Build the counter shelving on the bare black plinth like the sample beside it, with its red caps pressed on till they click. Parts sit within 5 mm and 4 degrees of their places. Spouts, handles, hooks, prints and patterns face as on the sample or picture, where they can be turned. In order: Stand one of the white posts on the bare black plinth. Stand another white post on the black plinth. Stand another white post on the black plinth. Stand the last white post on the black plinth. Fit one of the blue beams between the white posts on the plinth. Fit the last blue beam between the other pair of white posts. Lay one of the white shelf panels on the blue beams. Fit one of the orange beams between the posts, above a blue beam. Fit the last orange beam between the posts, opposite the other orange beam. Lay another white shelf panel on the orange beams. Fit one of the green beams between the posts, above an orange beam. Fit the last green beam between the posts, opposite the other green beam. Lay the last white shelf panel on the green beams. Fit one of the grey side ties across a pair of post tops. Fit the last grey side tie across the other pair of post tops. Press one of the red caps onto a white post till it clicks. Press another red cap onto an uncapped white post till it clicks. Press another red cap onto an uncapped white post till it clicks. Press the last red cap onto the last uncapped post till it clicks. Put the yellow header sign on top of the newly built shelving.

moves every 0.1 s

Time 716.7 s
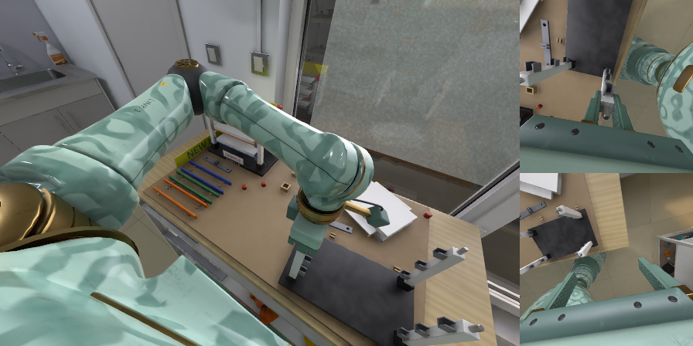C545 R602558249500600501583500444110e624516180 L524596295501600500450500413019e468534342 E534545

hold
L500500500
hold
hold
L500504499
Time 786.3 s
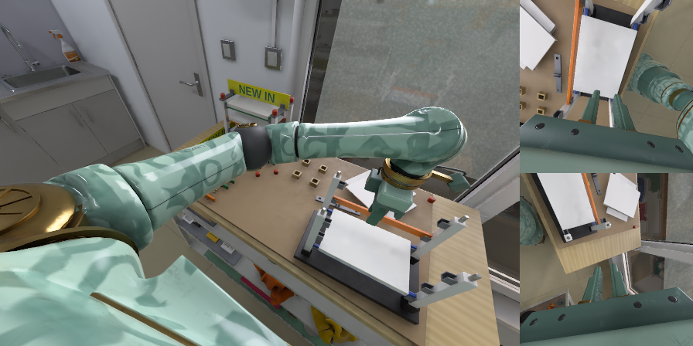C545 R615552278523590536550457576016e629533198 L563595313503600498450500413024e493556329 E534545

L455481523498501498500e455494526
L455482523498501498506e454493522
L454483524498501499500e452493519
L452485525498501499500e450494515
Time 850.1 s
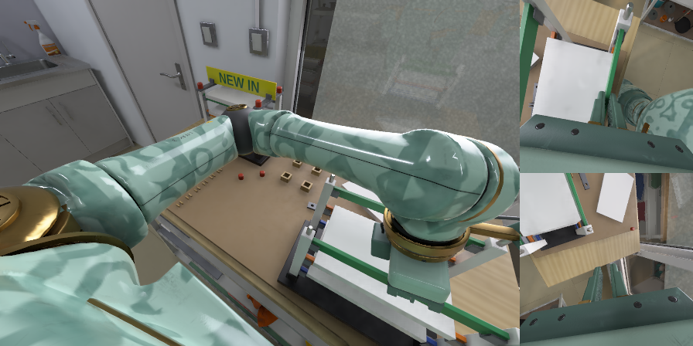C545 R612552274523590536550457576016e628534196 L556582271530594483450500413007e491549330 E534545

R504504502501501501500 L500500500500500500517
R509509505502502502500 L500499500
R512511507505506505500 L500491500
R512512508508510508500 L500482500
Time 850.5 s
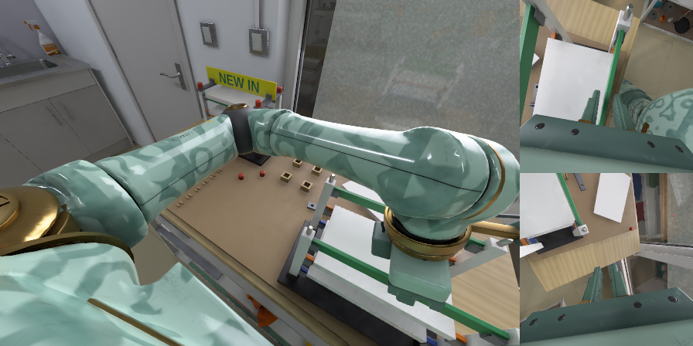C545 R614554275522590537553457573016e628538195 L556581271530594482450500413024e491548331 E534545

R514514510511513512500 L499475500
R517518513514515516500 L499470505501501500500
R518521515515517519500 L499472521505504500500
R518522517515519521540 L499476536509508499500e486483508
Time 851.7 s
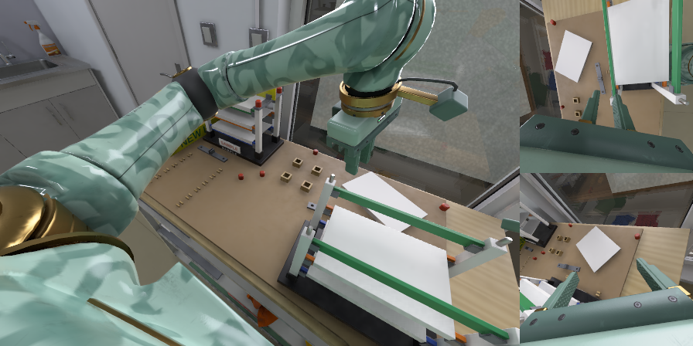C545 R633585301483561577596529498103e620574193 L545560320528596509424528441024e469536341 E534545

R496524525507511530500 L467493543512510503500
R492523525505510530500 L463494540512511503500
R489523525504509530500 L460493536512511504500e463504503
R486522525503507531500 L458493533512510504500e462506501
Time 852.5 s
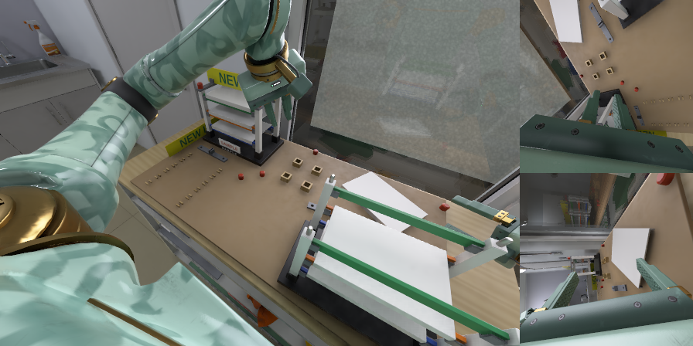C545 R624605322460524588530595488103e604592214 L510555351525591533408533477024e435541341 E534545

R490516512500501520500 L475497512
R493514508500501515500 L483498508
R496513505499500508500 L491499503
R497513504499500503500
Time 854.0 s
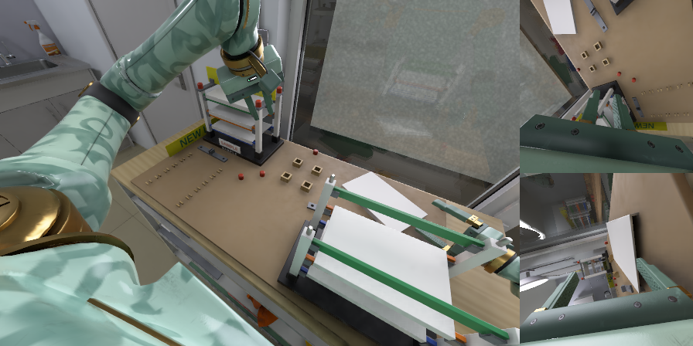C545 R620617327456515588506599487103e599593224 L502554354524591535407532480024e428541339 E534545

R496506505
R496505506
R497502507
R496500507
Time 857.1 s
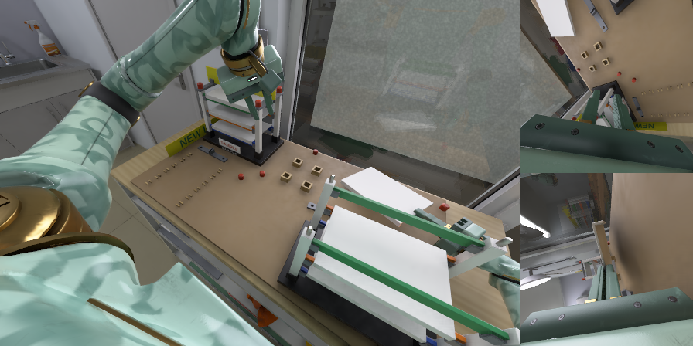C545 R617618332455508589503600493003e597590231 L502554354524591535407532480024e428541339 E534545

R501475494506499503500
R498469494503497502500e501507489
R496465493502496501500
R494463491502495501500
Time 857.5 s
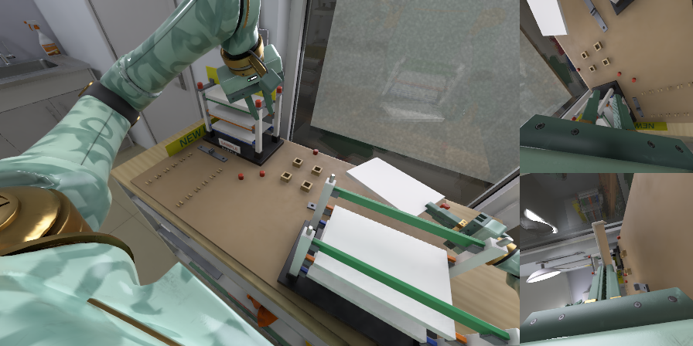C545 R617606329452503588501600497003e598593225 L502554354524591535407532480024e428541339 E534545

R493463490502493501500
R493463490501493501500
R492462489501493501500
R492464488502494501500
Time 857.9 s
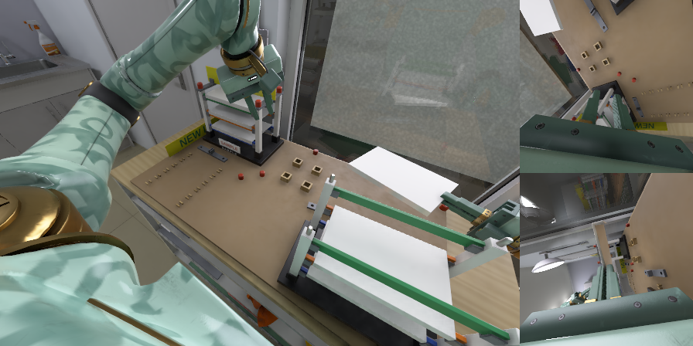C545 R614590325443502582501600498003e602591221 L502554354524591535407532480024e428541339 E534545

R492464488502494501500
R492465488501493501500
R490466488502493500500e500498503
R490468489502494500500e481510520
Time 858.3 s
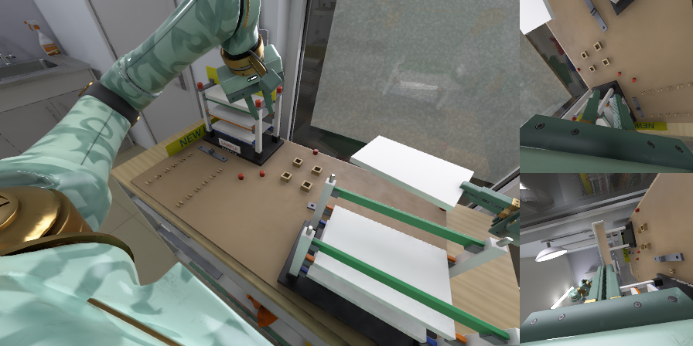C545 R610575319435502576501600499003e605589219 L502554354524591535407532480024e428541339 E534545

R490470487501495501500e472513529
R488470484501494502500e475508527
R486471480502494502500e481504520
R485473476502494501500e484504515
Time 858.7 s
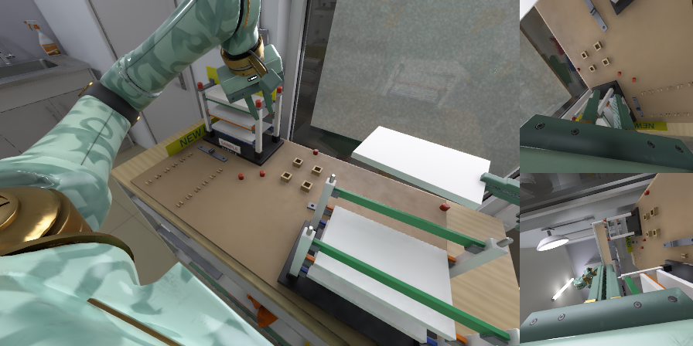C545 R606564313429501571501600499003e595592229 L502554354524591535407532480024e428541339 E534545

R483477473501493501500e486505510
R481481472501493502500e487506506
R480487470501493502500e487508502
R479492467501493501500e488511498
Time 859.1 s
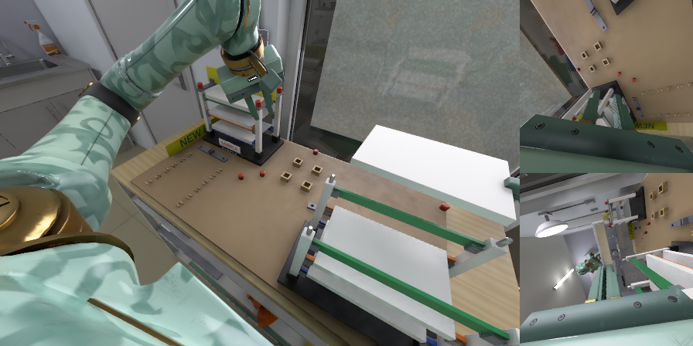C545 R597555300422500563500600500003e590595232 L502554354524591535407532480024e428541339 E534545

R479496467501493501500e489512494
R479498467501493501500e488512491
R479502467502493501500e488513488
R480506466501493501500e488514485
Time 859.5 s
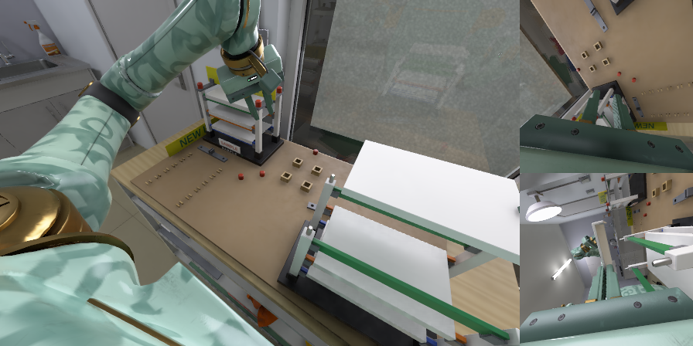C545 R589555285416500555501600500003e586600228 L502554354524591535407532480024e428541339 E534545

R483509471501494502500e489514484
R487512479501496502500e489513484
R492513487
R496512493
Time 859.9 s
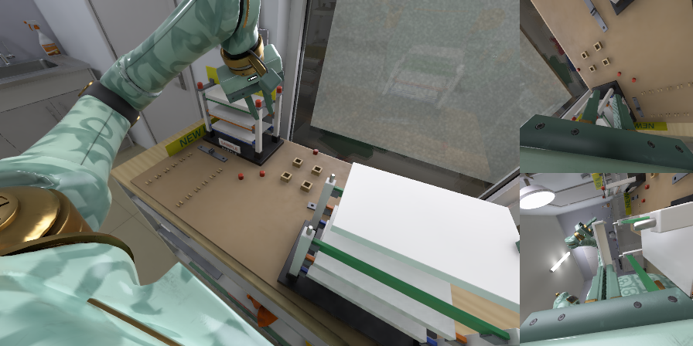C545 R583559276413499550500600501003e581606221 L502554354524591535407532480024e428541339 E534545

R498510497
R499508499
R500505499
hold
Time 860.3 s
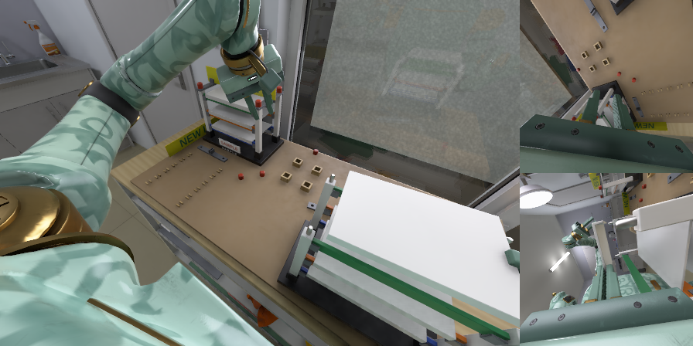C545 R582563275413499550500600501003e580607218 L502554354524591535407532480024e428541339 E534545

R499500500
hold
hold
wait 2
R500499499501500501500
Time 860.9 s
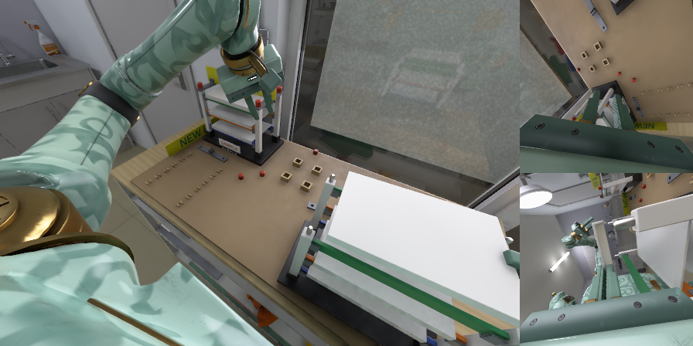C545 R582564275413499550500600501003e580607218 L502554354524591535407532480024e428541339 E534545

hold
hold
R500504500
R501510499501501502500
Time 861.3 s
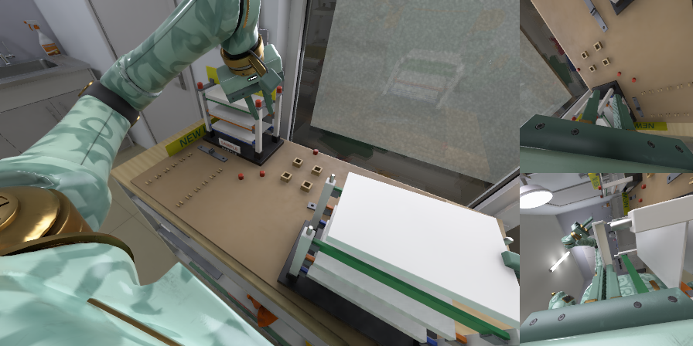C545 R582565275413499550499600501003e580607217 L502554354524591535407532480024e428541339 E534545

R501514499501501503500
R501515499
R500514499
R500512499
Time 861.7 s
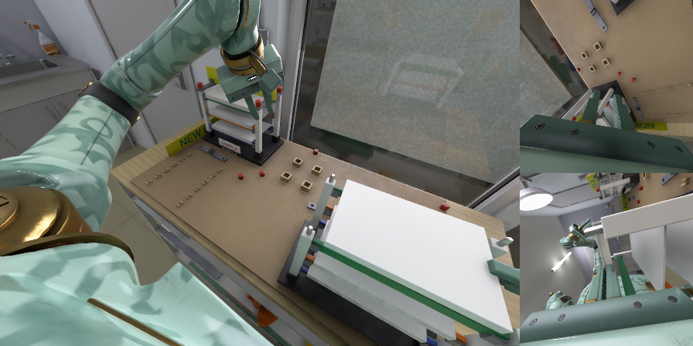C545 R583571275414497551497600502003e578609213 L502554354524591535407532480024e428541339 E534545

R500508500
R500505500501500501500
R499504499
R499504499
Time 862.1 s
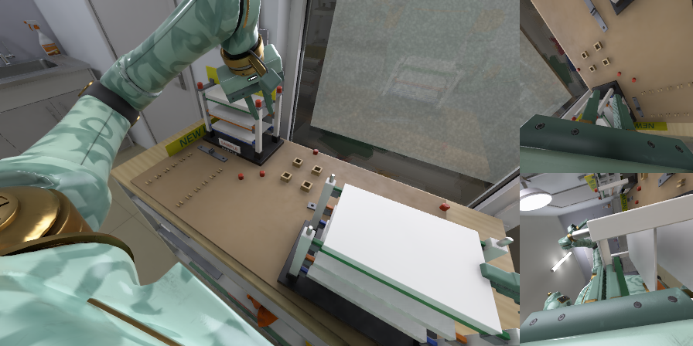C545 R583574275414496551497600502003e577610212 L502554354524591535407532480024e428541339 E534545

hold
hold
R500499500
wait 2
R500500499
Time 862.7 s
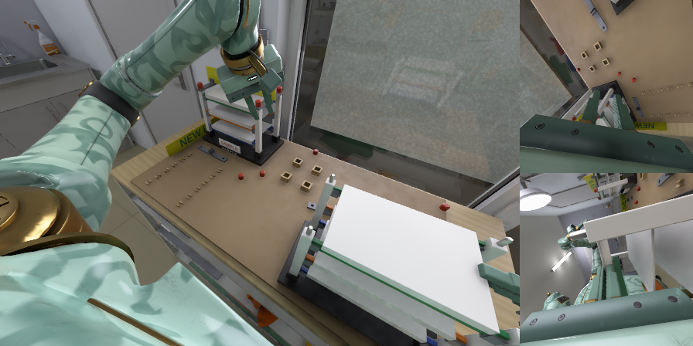C545 R583575275414496551497600502003e577610211 L502554354524591535407532480024e428541339 E534545

R500502499
R500502499
R500502500
hold
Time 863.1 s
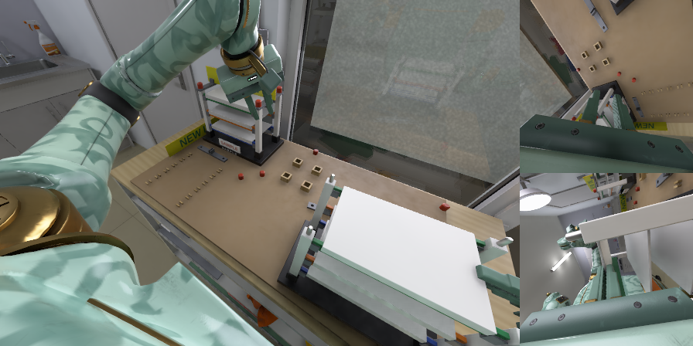C545 R583576275414496551497600502003e577610210 L502554354524591535407532480024e428541339 E534545

hold
hold
R499499499500500500512 L495504504
R501499499 L491509509500498499500
R507500495 L488512513499492496500
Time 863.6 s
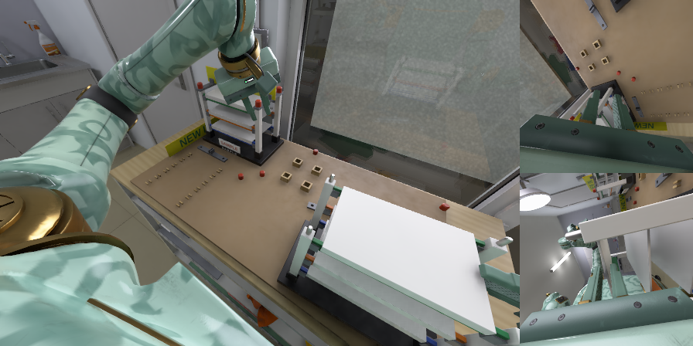C545 R583576275414497551497600502015e577610210 L500556356524591535408532479024e426543339 E534545

R515500491 L486514516498487494500
R521500487 L484518519497482492500e482518491
R524499485500501499500 L480521523496478489512
R522497488500503493500 L477525527495475487500
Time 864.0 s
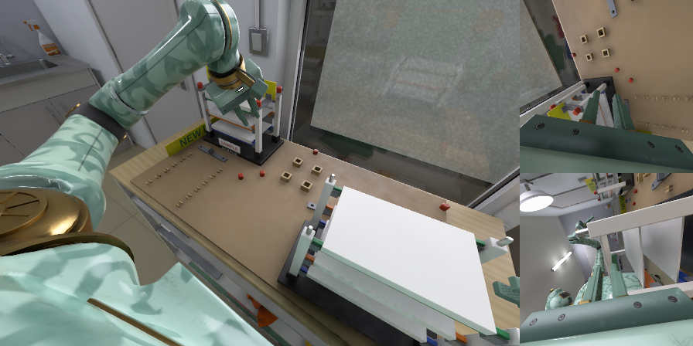C545 R592576270414497551498600502015e583608206 L493563365525589537421541454025e417550334 E534545

R517493491500505487500 L474527529495473486500
R513489493500506483500e517490493 L474527529495472486500
R512486494499506481500e518488495 L473528530494472485500
R510485495499506480500 L474528530494472485500
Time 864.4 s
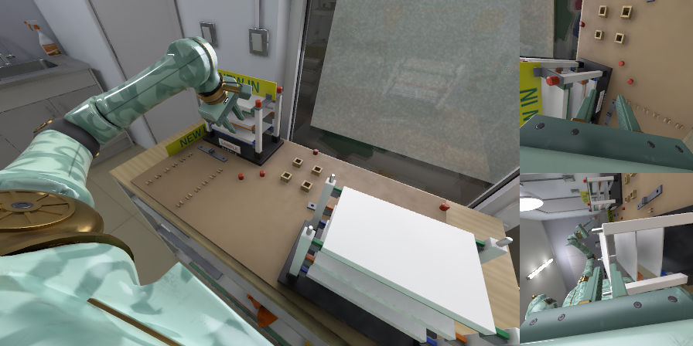C545 R598572267420517558522598501015e592604202 L481576378528587541457550424036e405554326 E534545

R509484496499505480500 L474528530494473485500
R508483497499505480500 L474527530494473484500
R507482498498504480500 L474527530493473484500
R506482498498503480500 L474527529493473483500
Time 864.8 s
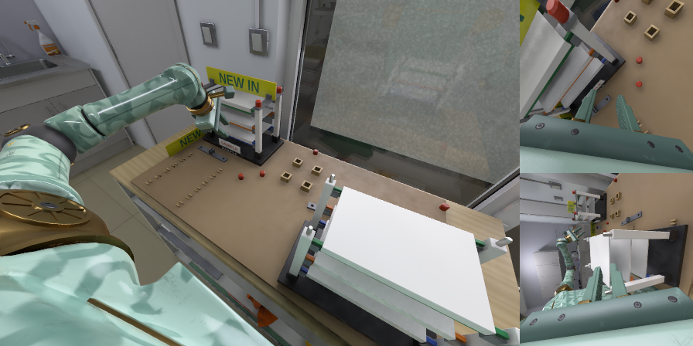C545 R602565265434542563550586496015e602597200 L470589392530584545503546411036e398554321 E534545

R506482497498503480500 L475528530493473483500
R506481497497503480500 L474528530493474483500e500511497
R506481498497502480500 L475528529492474482500e503516498
R506481498496501480500 L475528529492475482500
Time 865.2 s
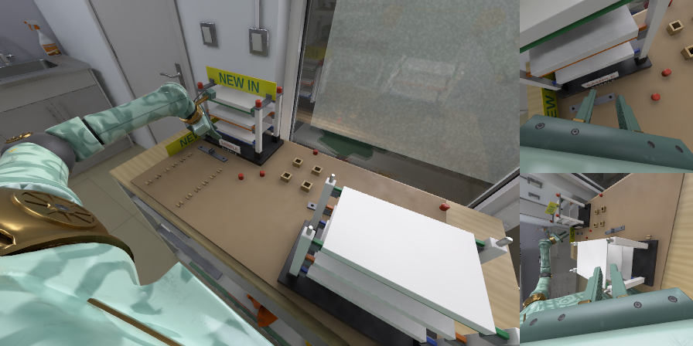C545 R604558265451560563572569490015e613585197 L459599403533581549543533416036e398558319 E534545

R506480497496501481500 L477527528492476483500
R507480496496501481500 L481525523493479485500
R507481496495500480500 L485523518494483487500
R508480495494499480500 L489521513496487490500
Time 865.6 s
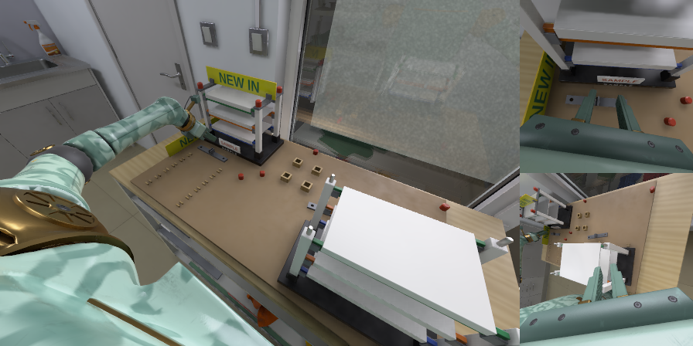C545 R607548263475578558590540485015e622568195 L449612415535578551576508436036e402565320 E534545

R510481493493499481500e515454486 L493519510497491493500
R515487490493500481500 L495516506
R519495487493500482500 L498512503500498499500
R519504486492499482500e501473476 L499510502
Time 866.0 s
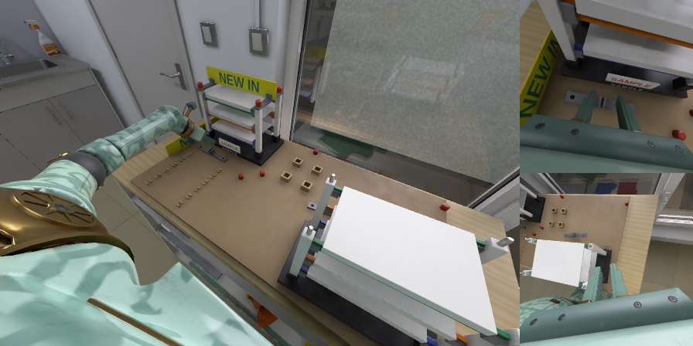C545 R613543259499587549598510483015e627550188 L446619418536577552582501442036e405569320 E534545

R518511487491499482500 L499509501
R515513489492499484500
R512513491493499486500e498488486
R510514493495499491500e498495486
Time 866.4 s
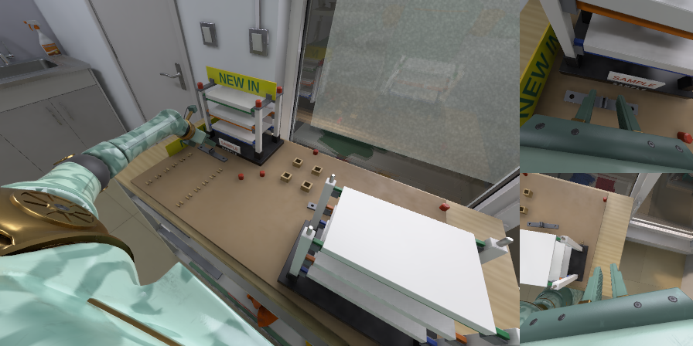C545 R620548255521590538597484484015e626543179 L446622418536577553582501443036e406571321 E534545

R507514494e497502486
R504509496
hold
L499500500
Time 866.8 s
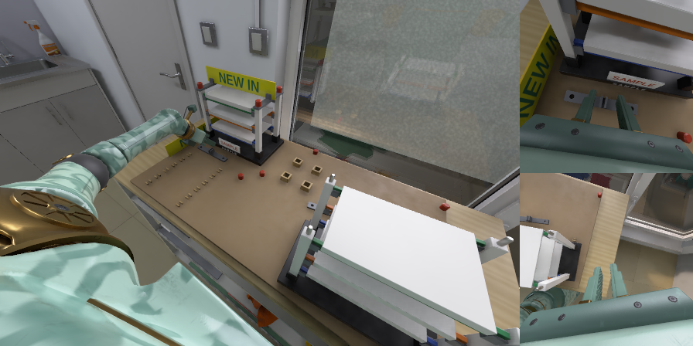C545 R622552253523590536597481485015e625543176 L446622418536577553582501443036e406570321 E534545

hold
L500500500
hold
hold
hold
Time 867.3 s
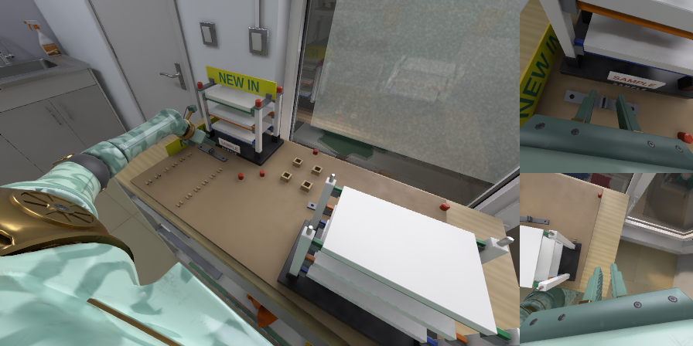C545 R622552253523590536597481485015e625543176 L446622418536577553582501443036e406571321 E534545

L500507499
L500514499
L500517499
L501516500
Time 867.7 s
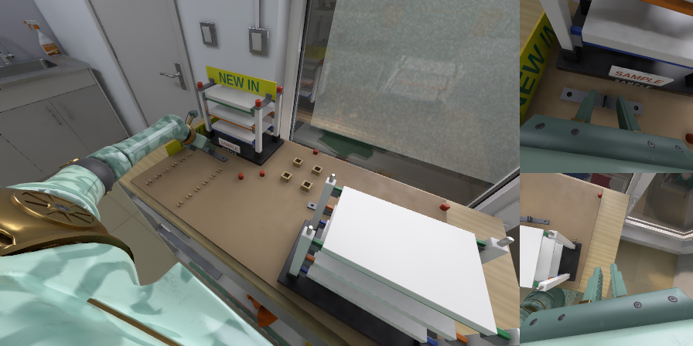C545 R622552253523590536597481485015e625543176 L446628418536577552582501443036e408573320 E534545

L500514500
L500511499
L500506499
hold
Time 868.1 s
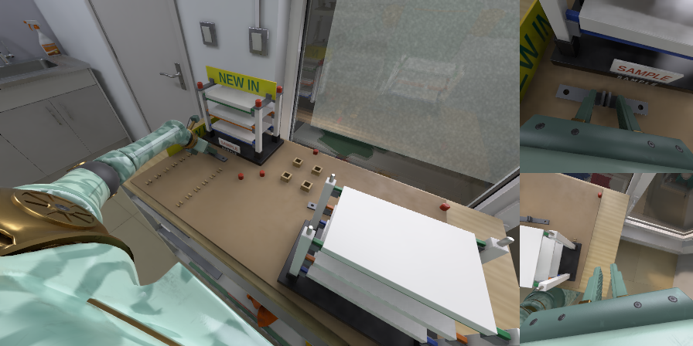C545 R622552253523590536597481485015e625543176 L446632418536577552582501443036e410575320 E534545

hold
L500499500500500500464
hold
hold
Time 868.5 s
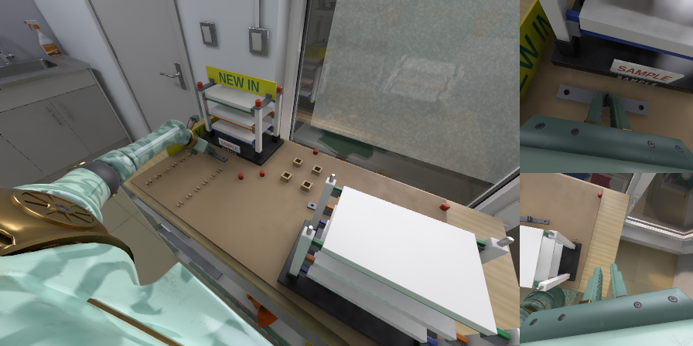C545 R622552253523590536597481485015e625543176 L446632418536577552582501443014e410575320 E534545

hold
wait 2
L500491500
L500481499
L503471496500501500500
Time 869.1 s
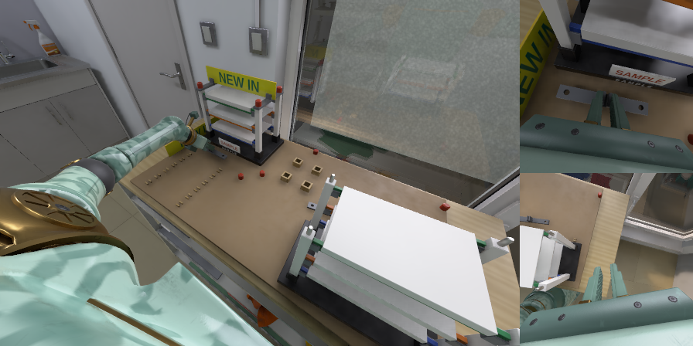C545 R622552253523590536597481485015e625543176 L446628418536577553582501443014e408573320 E534545

L508465492499502500500
L515459485498507502500
L521457477498512504500
L525458473498515504500
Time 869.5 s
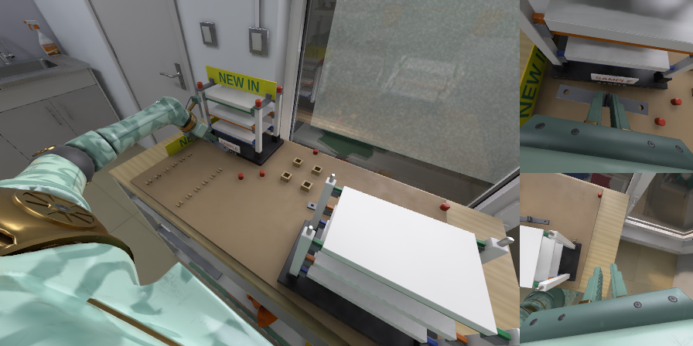C545 R622552253523590536597481485015e625543176 L452611412538579548576503435014e402565320 E534545

L527458471497516503500
L528459471497515503500
L529460470497515503500
L529460470497516502500
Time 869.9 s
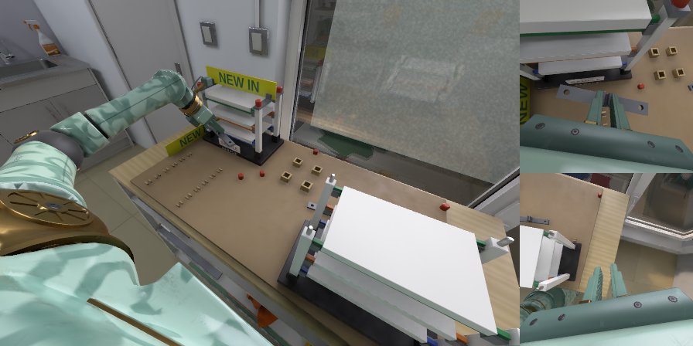C545 R622552253523590536597481485015e625543176 L466592398543583534558503418014e400557321 E534545

L528460471498516502500
L528459470498516501500
L528460470498516501500
L530462469498516501500
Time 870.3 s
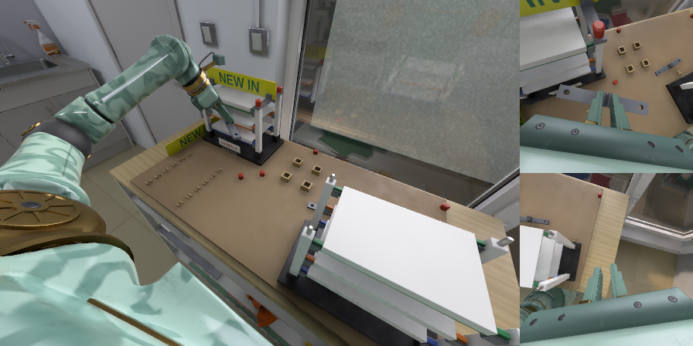C545 R622552253523590536597481485015e625543176 L478574386548585521537502407014e404554325 E534545

L531464468498516500500
L534467465498516500500
L535472463499516499500
L537477461499516499500
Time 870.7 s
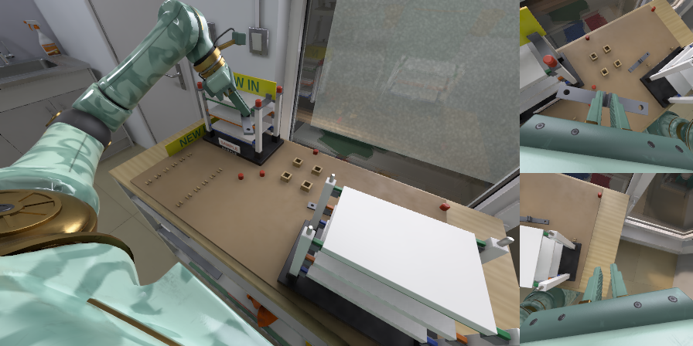C545 R622552253523590536597481485015e625543176 L493561371552585508515500401014e412551331 E534545

L538481460498516499500
L539486460498515498500
L539492460499515497500
L539495458499516497500
